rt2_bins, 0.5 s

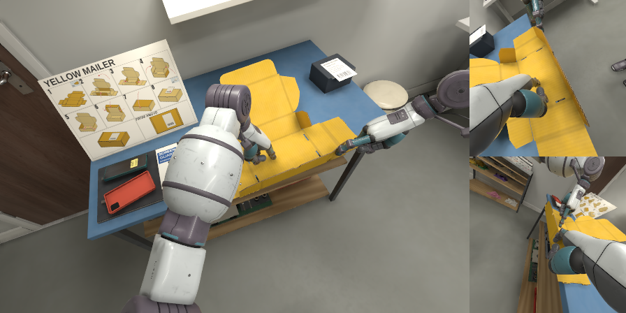R 635 -248 801, 2 6 -100, 34 94 6, 0, tips 36 102 107, 34 157 129, 8 54 93. L 729 128 825, -7 44 -90, -15 88 44, 0, tips 37 -102 108, 26 -166 132, 8 -54 93. Base. Camera 377 206 1426, 55 -8 -83, -33 -94 -12

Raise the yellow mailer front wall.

0 133 178 118 128 128 128 255 128 128 128 128 128 127 128 128 128 129 128 128 128 128 128 255 128 128 128 128 128 128 128 128 128 128 128 128
